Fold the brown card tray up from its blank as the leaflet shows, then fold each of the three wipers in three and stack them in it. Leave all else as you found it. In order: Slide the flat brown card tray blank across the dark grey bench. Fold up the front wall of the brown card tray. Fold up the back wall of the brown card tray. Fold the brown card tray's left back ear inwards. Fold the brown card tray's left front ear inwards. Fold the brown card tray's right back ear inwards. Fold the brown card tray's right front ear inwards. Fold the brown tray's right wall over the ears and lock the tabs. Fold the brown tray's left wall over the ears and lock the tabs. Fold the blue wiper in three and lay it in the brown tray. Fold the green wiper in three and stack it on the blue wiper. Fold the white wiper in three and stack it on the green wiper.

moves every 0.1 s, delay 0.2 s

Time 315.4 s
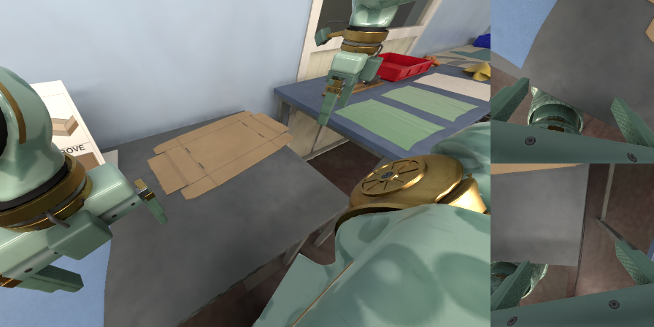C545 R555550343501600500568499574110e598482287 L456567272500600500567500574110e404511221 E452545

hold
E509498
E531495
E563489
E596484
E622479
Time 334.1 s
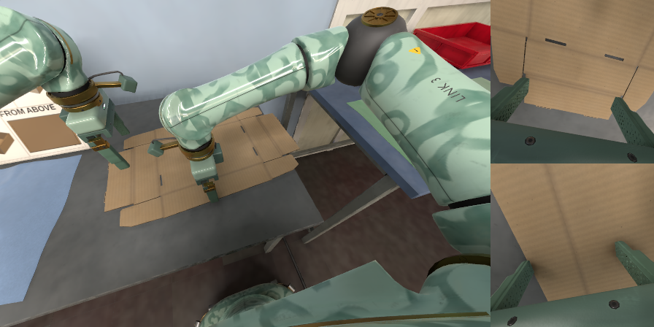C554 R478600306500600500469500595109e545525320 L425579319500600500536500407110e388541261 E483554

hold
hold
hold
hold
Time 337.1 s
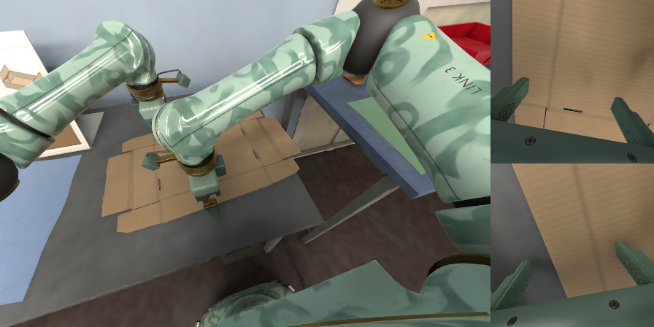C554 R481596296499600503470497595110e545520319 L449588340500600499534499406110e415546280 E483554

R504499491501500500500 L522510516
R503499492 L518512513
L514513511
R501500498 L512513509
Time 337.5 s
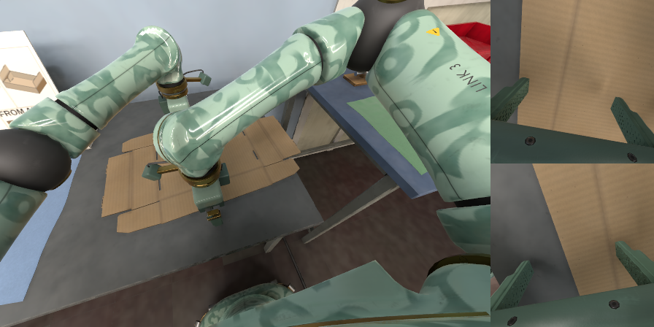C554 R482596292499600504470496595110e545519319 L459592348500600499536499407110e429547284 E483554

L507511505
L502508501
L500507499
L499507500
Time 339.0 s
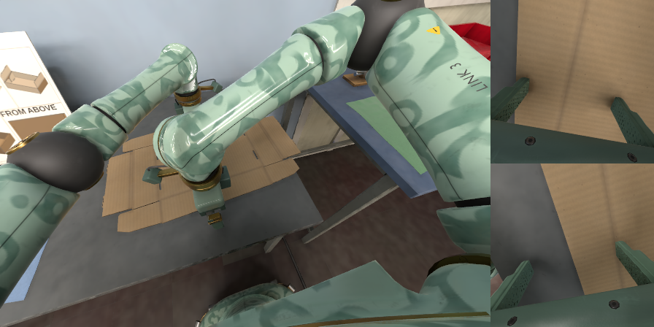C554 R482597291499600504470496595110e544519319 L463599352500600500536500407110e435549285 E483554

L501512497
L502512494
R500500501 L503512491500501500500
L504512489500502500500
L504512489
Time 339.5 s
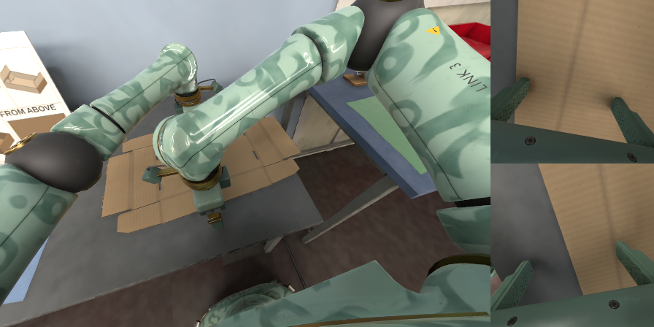C554 R482597291499600504470496595110e544519319 L463599350500600500536500407109e432550285 E483554

L504512488500502501500
L504512487500503500500
L504512488
L504513488500502501500
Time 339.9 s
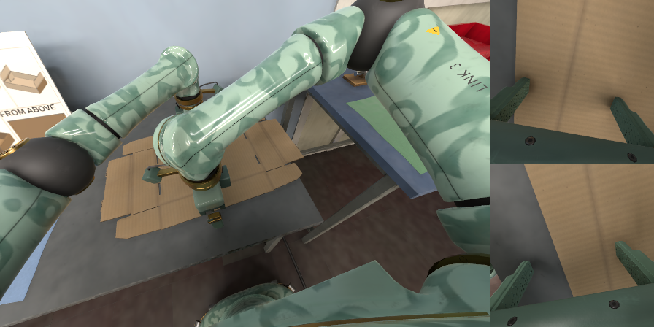C554 R482597291499600504470496595110e545519319 L465599346500600500533500406109e429551283 E483554

L503513488499502501500
L503512490
L500500501500500500500
hold
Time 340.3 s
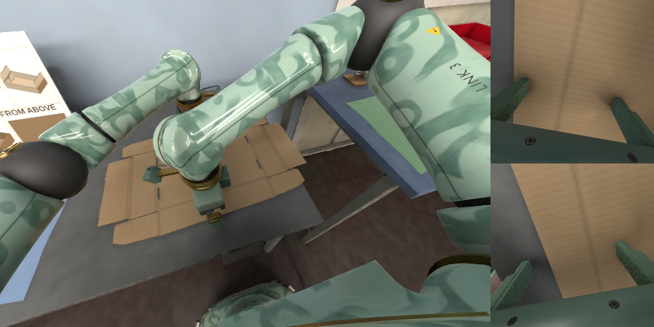C554 R482597291499600504470496595110e545519319 L466599344500600500532500405109e427552283 E483554

hold
hold
hold
R500502504500499500500 L500502499
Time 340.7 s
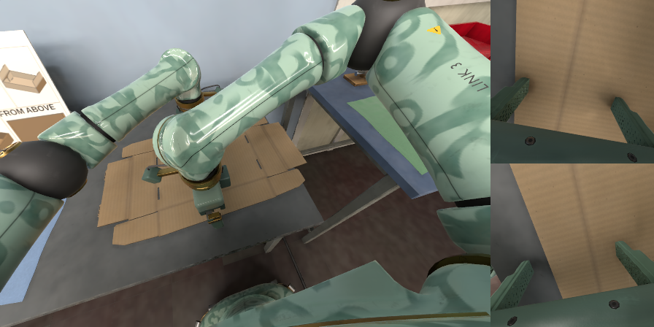C554 R483596291499600504470496595110e545519319 L466599343500600500532500405110e427551283 E483554

R500503508500498500500 L500504499
R500503510500498500500 L500506499
R500504509500498500500 L500508499
R500504506 L500509499
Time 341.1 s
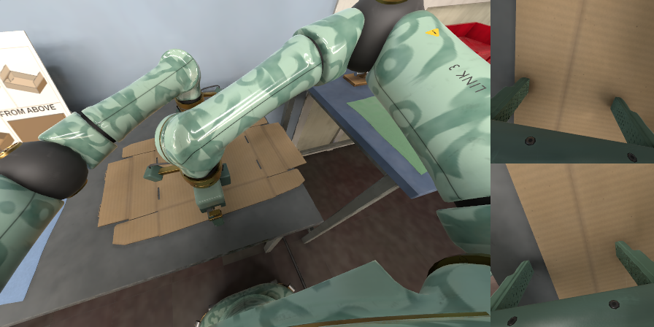C554 R482597294499600504468496595110e546521320 L466599344500600500532500405109e427552283 E483554

R499504503 L500511499
R499505501
R500505500
hold
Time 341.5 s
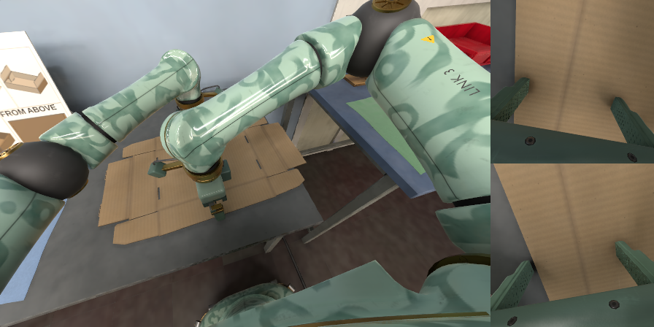C554 R482599296499600504467496594110e546523320 L466599344500600500532500405109e427552283 E483554

R500501501
R499501502
R499501503
R499501505
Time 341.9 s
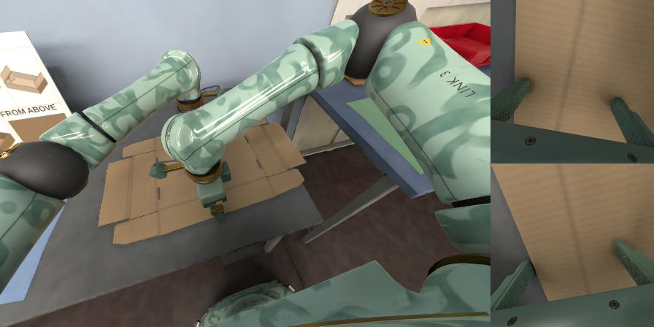C554 R482600296499600504467496594110e546523320 L466599344500600500532500405109e427552283 E483554

R498501505
R498501505
R498501506
hold
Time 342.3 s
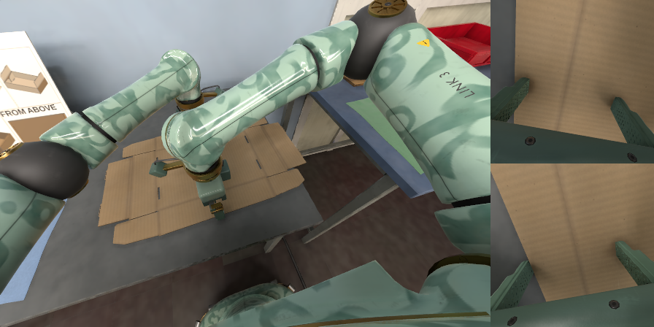C554 R482600297499600503467497594110e546523320 L466599344500600500532500405109e427552283 E483554

R498500506
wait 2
R498500507
R497499507
R497498508
R497496507 L500511499
R498494507
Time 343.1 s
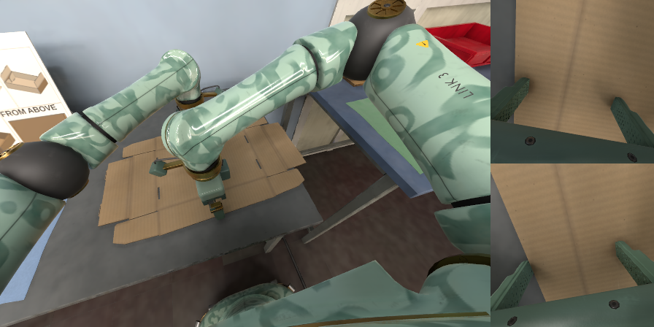C554 R482600297499600502467498594110e546524321 L466599344500600500532500405109e427552283 E483554

R498494507
R498493507
R498492508
R498492508
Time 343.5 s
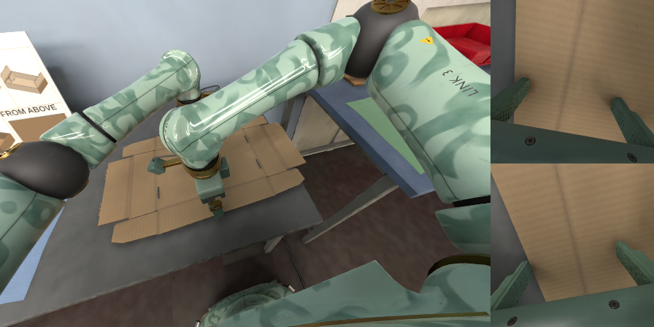C554 R482598297499600502467498594110e546522320 L466599344500600500532500405109e427552283 E483554

R497492509
R497491509
R497491510
R497492510
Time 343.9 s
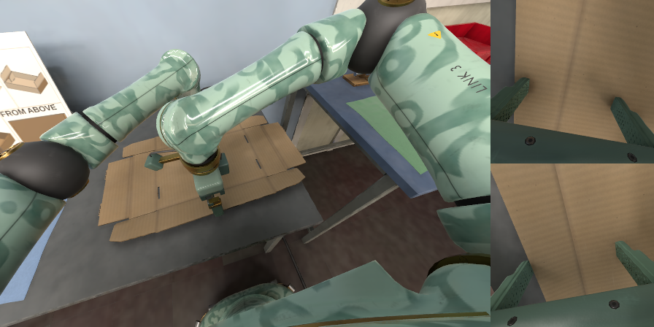C554 R481595298499600502467498594110e547520320 L466599344500600500532500405109e427552283 E483554

R497492511
hold
R498498508
R498500507
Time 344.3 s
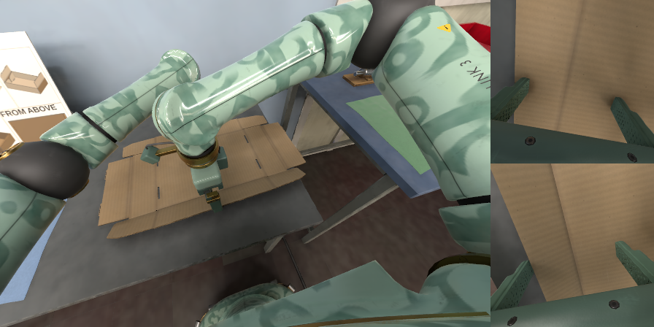C554 R481592300499600502467498594110e547518320 L466599344500600500532500405109e427552283 E483554

hold
hold
R497497509
R496494512
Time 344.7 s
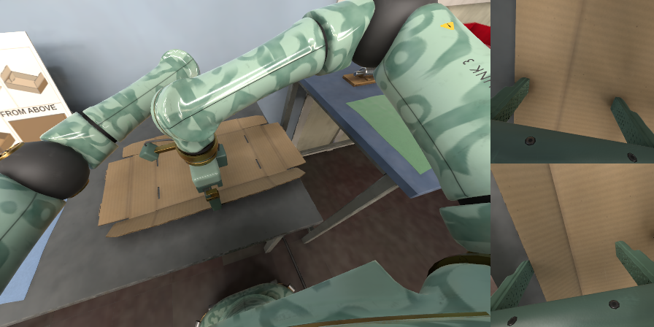C554 R481591300499600502467498594110e547518320 L466599344500600500532500405109e427552283 E483554

R495493513
R495494514
R495495515
R495496515
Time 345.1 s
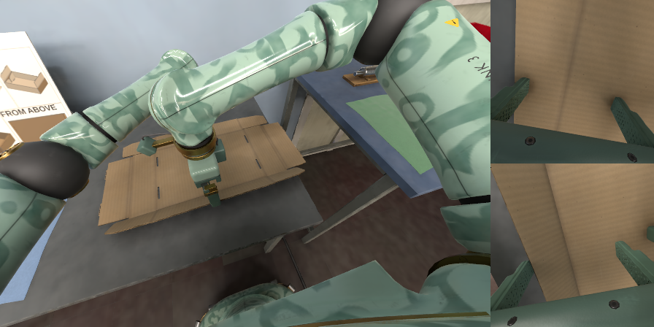C554 R480589302500600501467499594110e548517319 L466599344500600500532500405109e427552283 E483554

R495497515
R495499515503500501487
R496500511
R498503508504500501483
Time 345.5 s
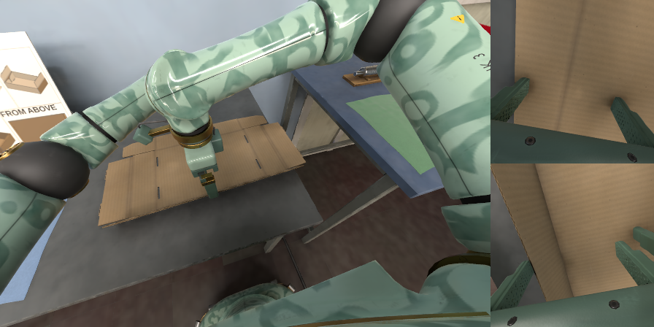C554 R479586306500600501466499594109e548516319 L466599344500600500532500405109e427552283 E483554

hold
R499505505503500501483
hold
R499506503503500501484
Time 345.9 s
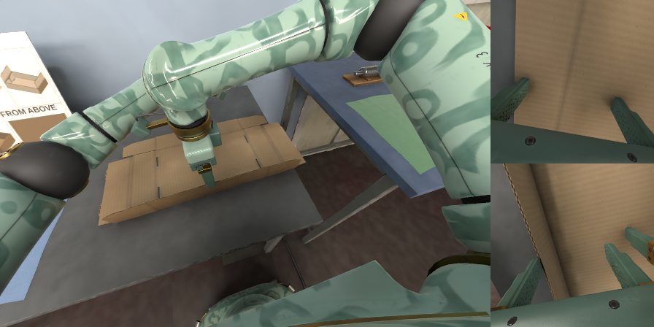C554 R478584307500600501466499594070e548516319 L466599344500600500532500405109e427552284 E483554

R499507503
R499507502502500501488
R499508502
R499508503
